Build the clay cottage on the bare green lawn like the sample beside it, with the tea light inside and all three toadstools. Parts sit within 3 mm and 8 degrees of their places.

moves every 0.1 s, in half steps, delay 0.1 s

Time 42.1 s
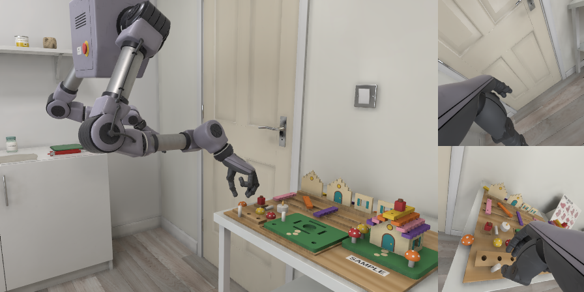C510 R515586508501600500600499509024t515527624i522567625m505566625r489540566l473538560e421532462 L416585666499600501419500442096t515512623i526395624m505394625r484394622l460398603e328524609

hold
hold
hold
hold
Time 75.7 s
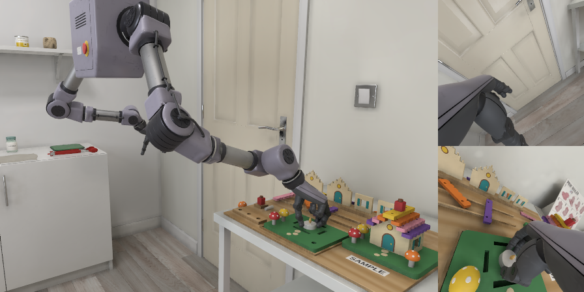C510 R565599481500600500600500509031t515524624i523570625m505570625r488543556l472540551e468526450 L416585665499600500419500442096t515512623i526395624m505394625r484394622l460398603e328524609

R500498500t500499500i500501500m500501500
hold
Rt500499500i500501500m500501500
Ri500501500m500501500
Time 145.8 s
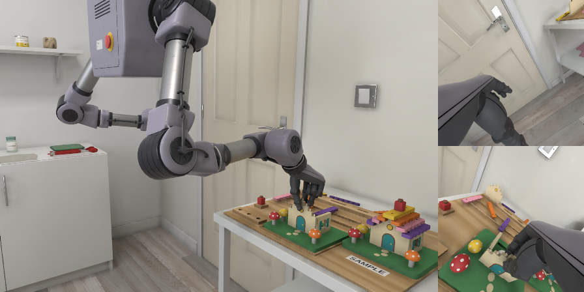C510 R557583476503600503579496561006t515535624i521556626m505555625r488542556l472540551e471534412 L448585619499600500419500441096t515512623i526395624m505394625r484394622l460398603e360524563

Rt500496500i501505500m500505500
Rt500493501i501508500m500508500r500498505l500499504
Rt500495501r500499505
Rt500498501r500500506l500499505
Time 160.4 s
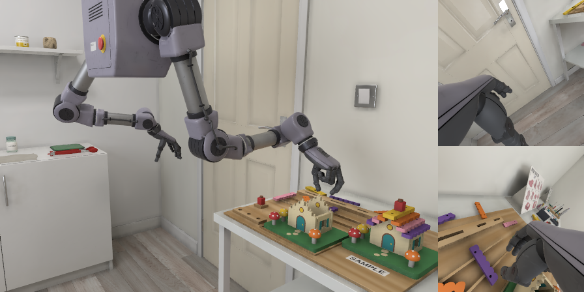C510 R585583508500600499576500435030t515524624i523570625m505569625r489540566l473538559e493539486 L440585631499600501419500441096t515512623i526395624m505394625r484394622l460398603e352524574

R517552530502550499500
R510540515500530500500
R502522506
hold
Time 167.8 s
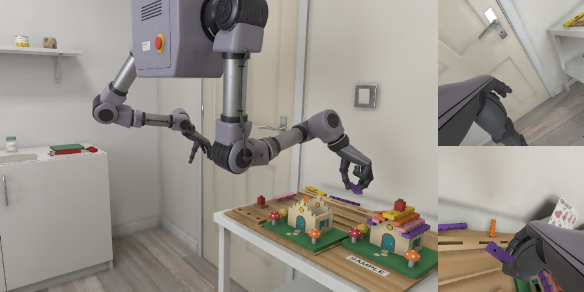C510 R601576499501600500600499508017t514531625i522563625m505563625r488543555l472540551e504545463 L479585624499600500419500441096t515512623i526395624m505394625r484394622l460398603e391524568

R448492489502424499500
R450494487501424502500
R450494490501424502500
R450494490501422502500
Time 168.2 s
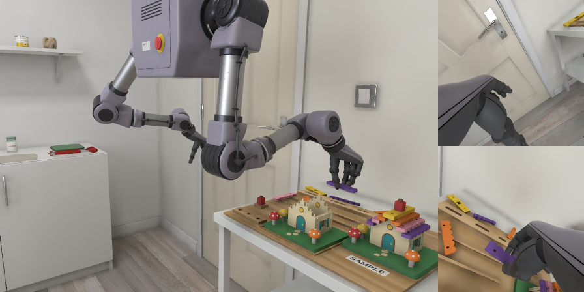C510 R591574497501600501585498552017t514531625i522563625m505563625r488543555l472540551e501544449 L479585624499600500419500441096t515512623i526395624m505394625r484394622l460398603e391524568

R448494489501422502500
R450494487500422503500t501508497m500496499
R450494487500424503500
R448494489501424504500
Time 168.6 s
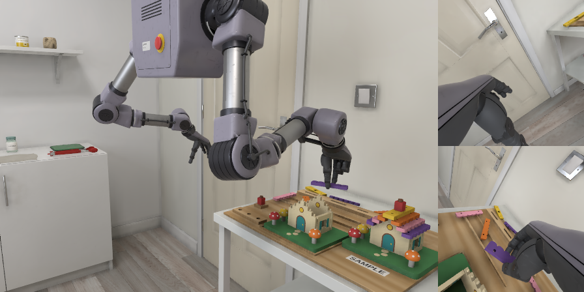C510 R580573495501600501539498592017t515531624i522563625m505563626r488543555l472540551e508537423 L479585624499600500419500441096t515512623i526395624m505394625r484394622l460398603e391524568

R446494488501424504500
R444498487500424503500
R444500487501424502500
R442510487500424503500
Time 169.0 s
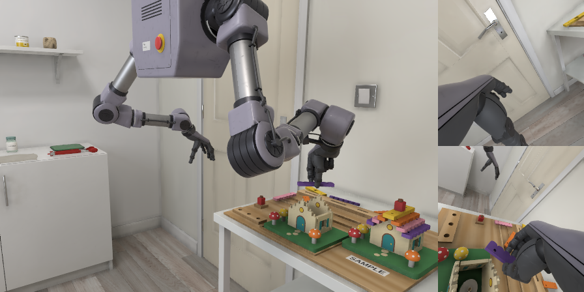C510 R568572493500600502486498599017t515531624i522563625m505563626r488543555l472540551e517531412 L479585624499600500419500441096t515512623i526395624m505394625r484394622l460398603e391524568

R443520485500426503500
R455540491500434503500
R471554493500446503500
R486546496498466504500
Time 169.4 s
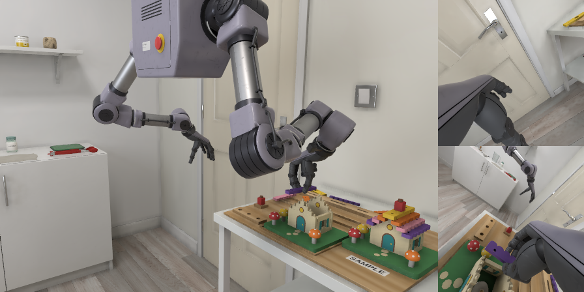C510 R558579490498600502442497582017t515531624i522563625m505563626r488543555l472540551e515535419 L479585624499600500419500441096t515512623i526395624m505394625r484394622l460398603e391524567

R496526498
hold
hold
hold
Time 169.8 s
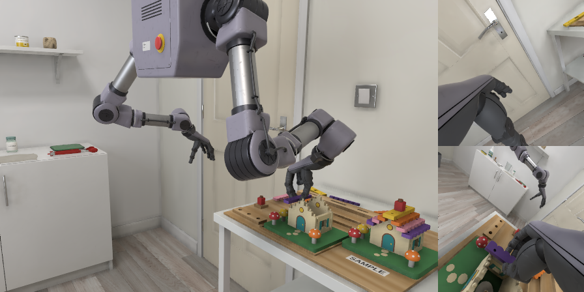C510 R557582490497600501438497578017t515531624i522563625m505563626r488543555l472540551e514537422 L479585624499600500419500441096t515512623i526395624m505394625r484394622l460398603e391524568

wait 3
R502502499502502499500
hold
R503502497500504497500
R502502499500504497500
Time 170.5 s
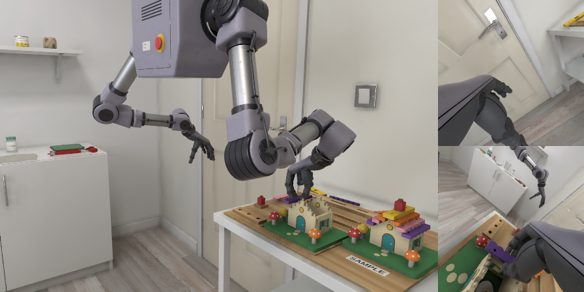C510 R558582490498600502439498579017t515531624i522563625m505563626r488543555l472540551e514536421 L479585624499600500419500441096t515512623i526395624m505394625r484394622l460398603e391524568

R502502499503504497500
R502504499
R502506499
R500508500
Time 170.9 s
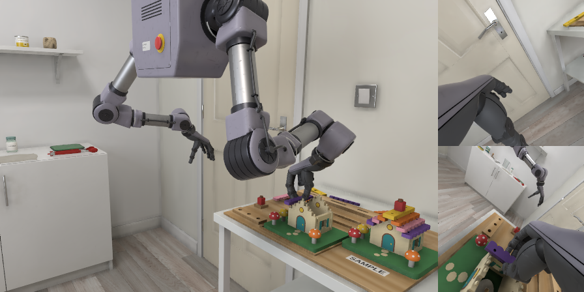C510 R558583490499600503441497580017t515531624i522563625m505563626r488543555l472540551e514536420 L479585624499600500419500441096t515512623i526395624m505394625r484394622l460398603e391524568

R500508500
R500508500
R500506500
R500506500
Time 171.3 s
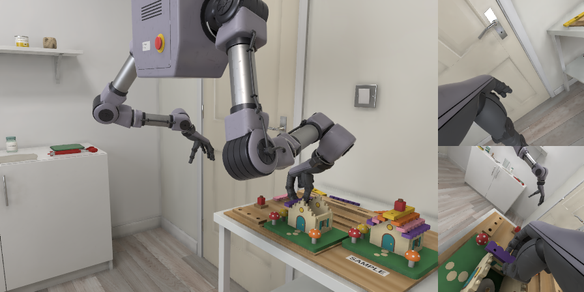C510 R558585490499600503441497580017t515531624i522563625m505563626r488543555l472540551e513536421 L479585624499600500419500441096t515512623i526395624m505394625r484394622l460398603e391524568

R500508500
R500506500
hold
hold
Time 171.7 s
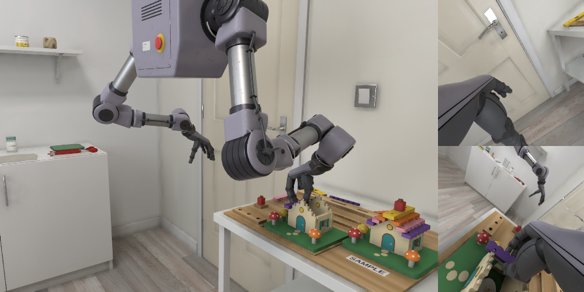C510 R558586490499600503441497580017t515531624i522563625m505563626r488543555l472540551e513537421 L479585624499600500419500441096t515512623i526395624m505394625r484394622l460398603e391524568

Rt501506499i500497499m500497499
Rt500502500i500499500m500499500
R500498500t500499500i500501500m500501500
hold
Rt500499500i500501500m500501500
Ri500501500m500501500
Rt500498500i500503500m500503500
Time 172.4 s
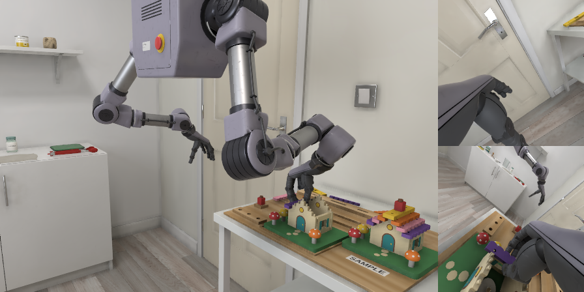C510 R558586490499600503441497580020t515529624i522564625m505564626r488543555l472540551e513536421 L479585624499600500419500441096t515512623i526395624m505394625r484394622l460398603e391524568

hold
Rt501500500i500500499m500501500r500499504l500499503
R500496500t500497500i500502500m500503500r500499505l501498505
R500488500t500497500i500503500r500499506l501498506
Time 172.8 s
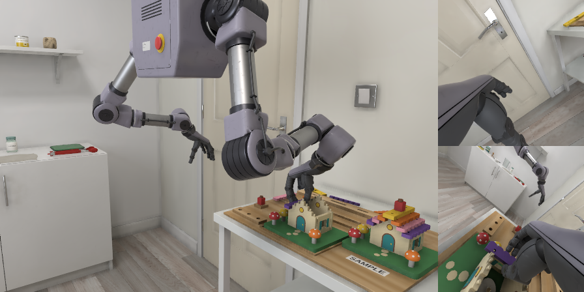C510 R558585490499600503441497580024t515528624i522566625m505567626r488542558l472540552e513536421 L479585624499600500419500441096t515512623i526395624m505394625r484394622l460398603e391524568

R503466503497504500500t500497500r500499505l500499505
R508444506497508500500r500499505l500499503
R531444531496520498500l500500502
R562460558492534499500l500500501
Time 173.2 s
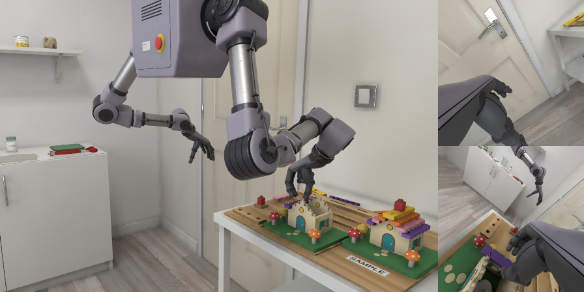C510 R559579490499600502443498582030t515525624i522569625m505569626r489541564l473538558e515535419 L479585624499600500419500441096t515512623i526395624m505394625r484394622l460398603e391524568

R580488582490544501500
R588508588487550500500
R587522584487554500500
R589526587486558502500
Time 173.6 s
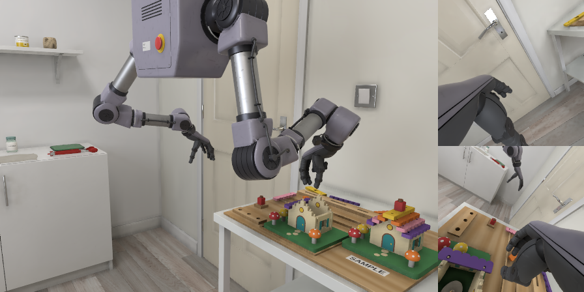C510 R573575504499600495468504595030t515525624i522569625m505569626r489540565l473538559e519543441 L479585624499600501419500441096t515512623i526395624m505394625r484394622l460398603e391524567

R589528587486560502500
R589526587484558503500
R591528586485558504500
R589526584488556505500
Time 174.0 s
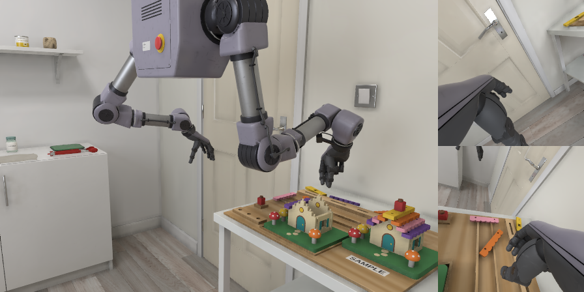C510 R593581524491599486513516598030t515525624i522569625m505569626r489540565l473538559e528542474 L479585624499600501419500441096t515512623i526395624m505394625r484394622l460398603e391524567

R591530583490552503500
R586532580491546505500
R570538564493536504500
R547542544496524501500
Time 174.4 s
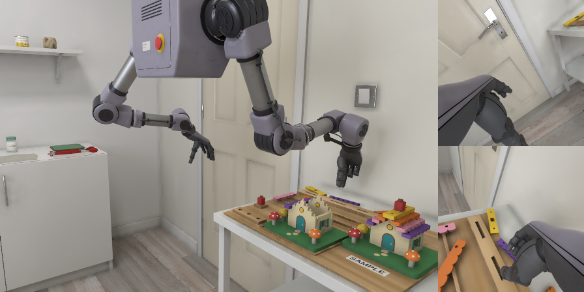C510 R611587541480597484546524586030t515525624i522570625m505569626r489540565l473538559e542532490 L479585624499600501419500441096t515512623i526395624m505394625r484394622l460398603e391524567

R525538523499512498500
R509524508
R500512500502502499500
R499506498
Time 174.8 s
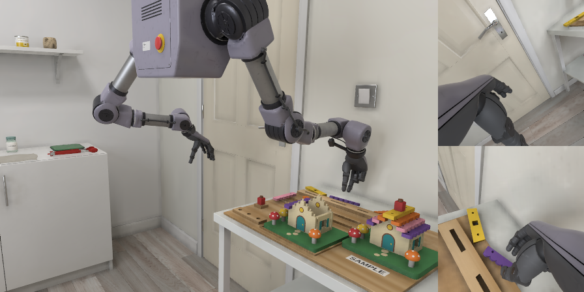C510 R615593545478596484552525582030t515525624i522570625m505569626r489540565l473538559e546529493 L479585624499600500419500441096t515512623i526395624m505394625r484394622l460398603e391524568

R500502500500500500500
hold
hold
hold
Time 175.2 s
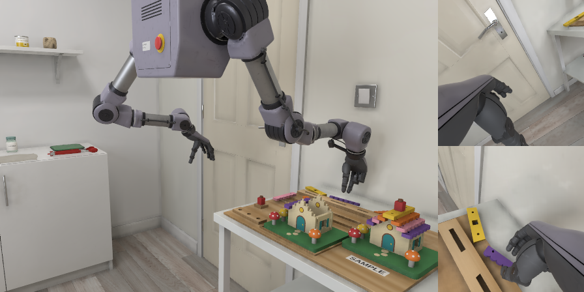C510 R615593545478596484552525581030t515525624i522570625m505569626r489540565l473538559e545529493 L479585624499600500419500441096t515512623i526395624m505394625r484394622l460398603e391524568

R499510498
R499520498502500499500
R500530500
R503536500
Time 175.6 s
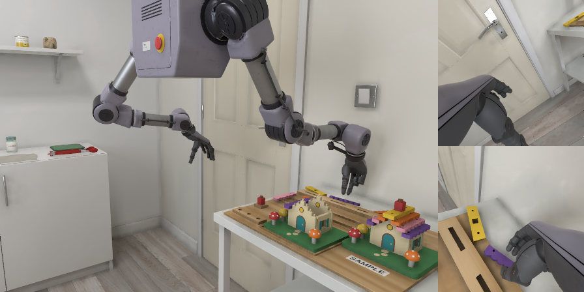C510 R615597545478596485552524582030t515525624i522570625m505569626r489540565l473538559e546529493 L479585624499600500419500441096t515512623i526395624m505394625r484394622l460398603e391524568

R503532500
R500524500
R496518498
R497512500
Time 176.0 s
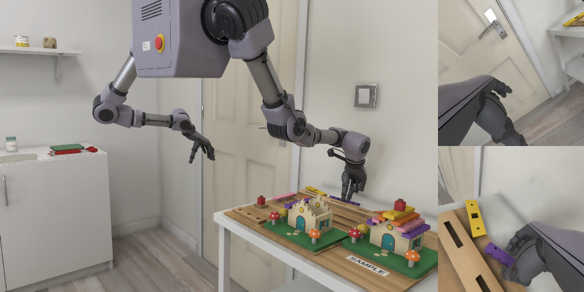C510 R615602545479597485552524582030t515525624i522570625m505569626r489540565l473538559e547528494 L479585624499600500419500441096t515512623i526395624m505394625r484394622l460398603e391524568

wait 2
R499502498m500501500
hold
Rt500501500i500499500m500498500
Rt500505500i500495500m500495500
Rt500508500i499492500m500491500
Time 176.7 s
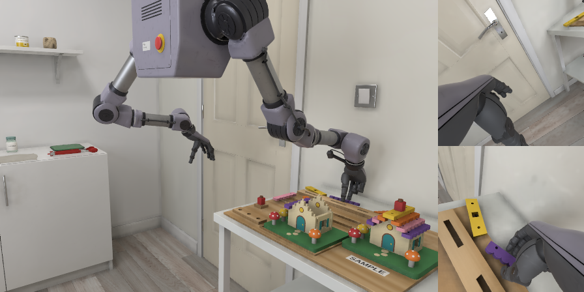C510 R615603545479597485552524582028t515525624i522569625m505567625r489540565l473538559e547528494 L479585624499600500419500441096t515512623i526395624m505394625r484394622l460398603e391524568

Rt500510500i499490500m500496500
Rt500504500i500495500m500498500
Rt501502499i500500499m500498499
Rt501506497i500498498m500496498r500500499l500500499
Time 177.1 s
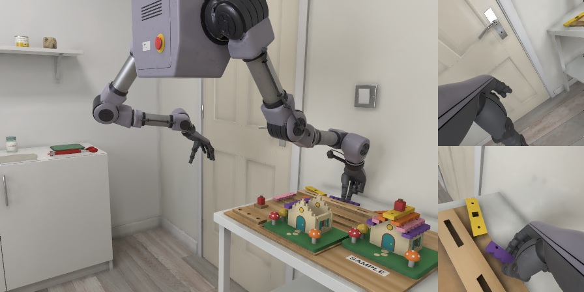C510 R615603545479597485552524582018t515530625i522563626m505563626r489540565l473538559e547528494 L479585624499600500419500441096t515512623i526395624m505394625r484394622l460398603e391524568

Rt501509497i500497498m500495498r500500497l500500497
Ri500496499
Rr500500497l500500498
Rr500500497l500500498
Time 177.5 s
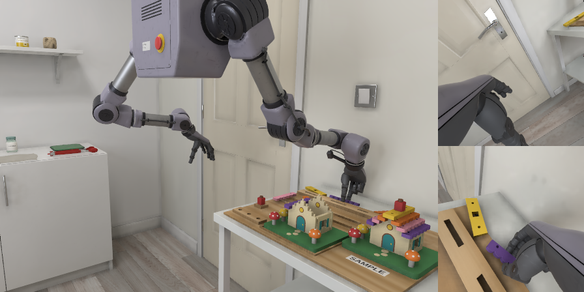C510 R615603545479597485552524582017t515531624i522563625m505562625r489541563l473538556e547528494 L479585624499600500419500441096t515512623i526395624m505394625r484394622l460398603e391524568

Rl500500498
Rr500501497l500500498
hold
R500496500r500501497l500501498
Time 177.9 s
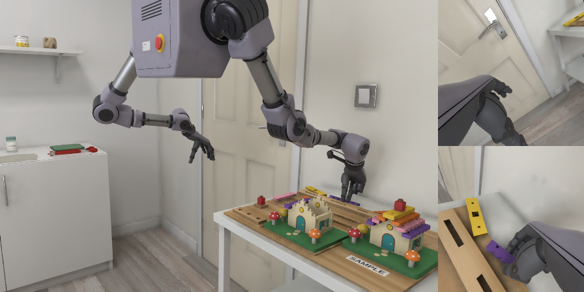C510 R615603545479597485552524582017t515530624i522563625m505562625r488541559l473538554e547528494 L479585624499600500419500441096t515512623i526395624m505394625r484394622l460398603e391524568

R499488498
R491474489502494499500
R482460476500486497500r500501499l500501498
R464452452502474496500
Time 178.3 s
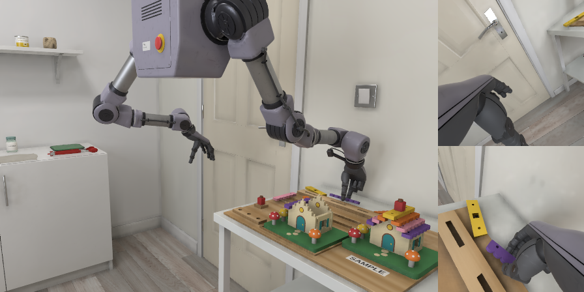C510 R614599544480597485550523583017t515530624i522563625m505562625r488542557l473539552e544531491 L479585624499600500419500441096t515512623i526395624m505394625r484394622l460398603e391524568

R450450432503464495500
R439452418506456495500
R436452412507450496500
R438456414507450496500
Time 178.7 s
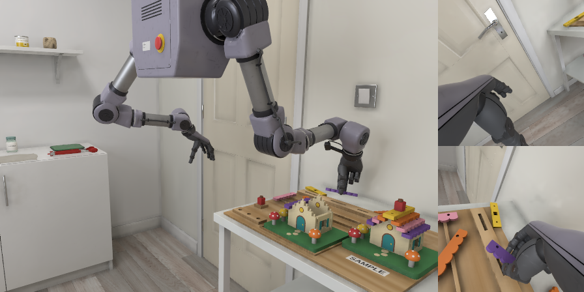C510 R606590532487598484532519593017t515530624i522563625m505562625r488543556l472540551e535538480 L479585624499600500419500441096t515512623i526395624m505394625r484394622l460398603e391524568

R440458417507454496500
R449466430506466498500
R461472444503476500500
R479484468501486502500
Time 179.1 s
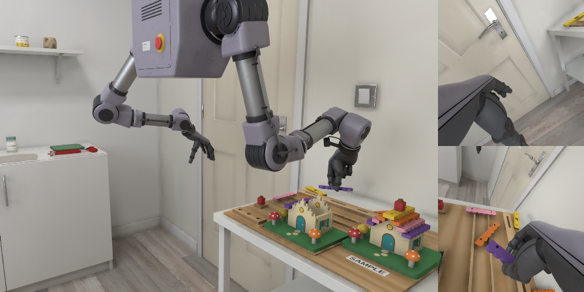C510 R594582515496599486503514599017t515530624i522563625m505562625r488543556l472540551e528543461 L479585624499600500419500441096t515512623i526395624m505394625r484394622l460398603e391524568

R490492485t499507498l500501500
hold
R499500498
hold
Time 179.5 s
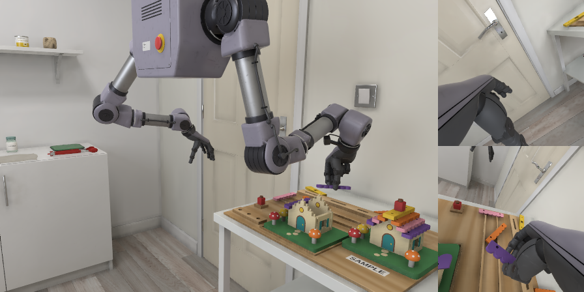C510 R591580511497599487496513599017t514530624i522563625m505562625r488543556l472540551e528543455 L479585624499600500419500441096t515512623i526395624m505394625r484394622l460398603e391524568

hold
hold
B500493500
Rt501508498 B499482500
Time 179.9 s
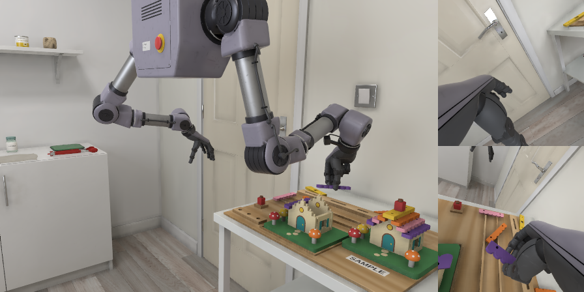C510 R591580511496599487496513599017t514530624i522562625m505562625r488543556l472541551e528543455 L479585624499600501419500441096t515512623i526395624m505394625r484394622l460398603e391524567

B499477500
B500484500
hold
hold
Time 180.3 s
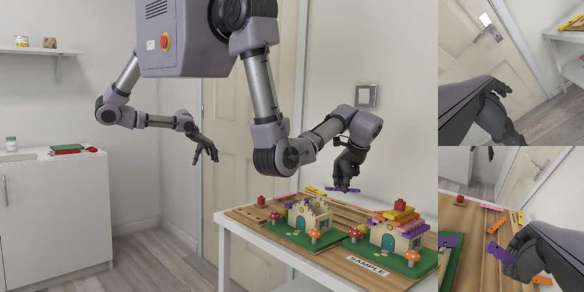C510 R596579504496599486496513599017t514530624i522562625m505562625r488543556l472541551e532543449 L483585618499600500419500441096t515512623i526395624m505394625r484394622l460398603e395524562

hold
hold
hold
hold
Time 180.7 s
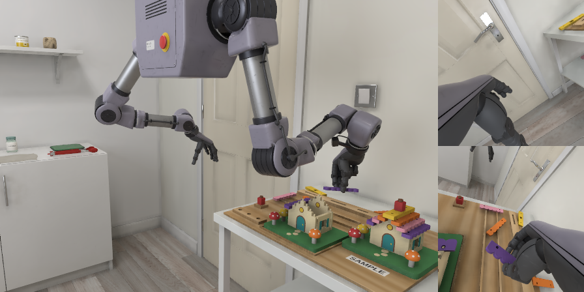C510 R595580505496599487496513599017t514530624i522562625m505562625r488543556l472541551e532543450 L483585619499600500419500441096t515512623i526395624m505394625r484394622l460398603e395524562

hold
hold
R499494498500498500500
R495488494500496500500t502508498
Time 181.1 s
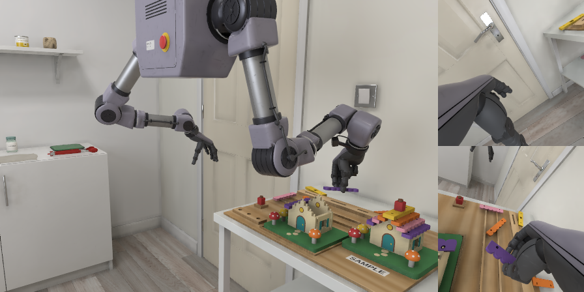C510 R595580505496599487496513599017t514530624i522562625m505562625r488543556l472541551e532543450 L483585619499600500419500441096t515512623i526395624m505394625r484394622l460398603e395524562

R483480477502490499500
R471476456504482499500
R456476432507470499500
R445478416507460499500
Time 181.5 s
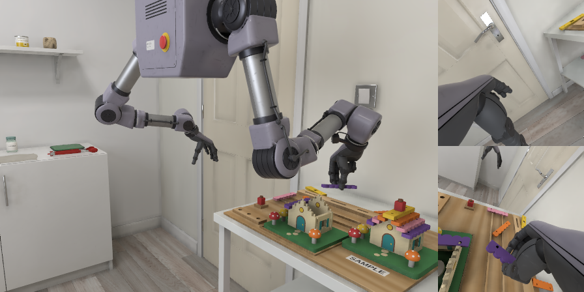C510 R591575499499599488487511598017t515530624i522563625m505562625r488543556l472541551e531543443 L483585619499600500419500441096t515512623i526395624m505394625r484394622l460398603e395524562

R436482405510452499500
R431488403511450501500
R435504408510454502500
R440522417508458504500
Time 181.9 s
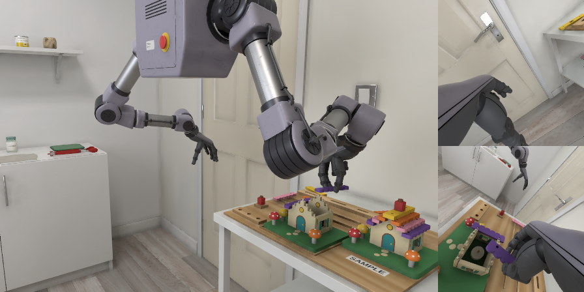C510 R577573478503600496452505588017t515530624i522563625m505562625r488543556l472541551e534525402 L483585618499600500419500441096t515512623i526395624m505394625r484394622l460398603e395524562

R462540446507470502500
R482550473504482502500
R495538494503492503500
R497522500
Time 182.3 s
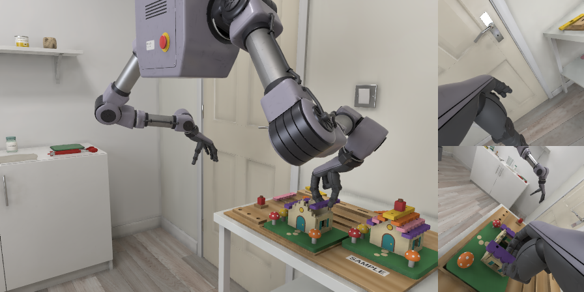C510 R571581471501600500439501579017t515530624i522563625m505562625r488543556l472541551e532522397 L483585619499600500419500441096t515512623i526395624m505394625r484394622l460398603e395524562

hold
hold
hold
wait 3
R500502500503498500500
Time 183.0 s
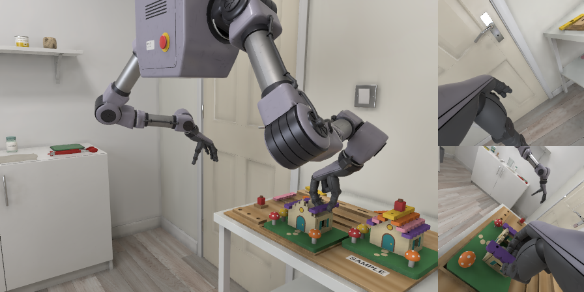C510 R571582471501600499439501579017t515530624i522563625m505562625r488543556l472541551e531522398 L483585619499600500419500441096t515512623i526395624m505394625r484394622l460398603e395524562

R500504500t500508498
R502506499504500499500
R501508502
R500510500503500500500
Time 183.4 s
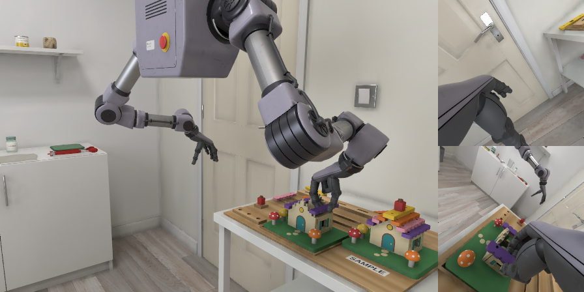C510 R571583471501600502439499579017t515530624i522563625m505562625r488543556l472541551e532522397 L483585619499600500419500441096t515512623i526395624m505394625r484394622l460398603e395524562

R498508501
R500506500
R500506500
R500506500
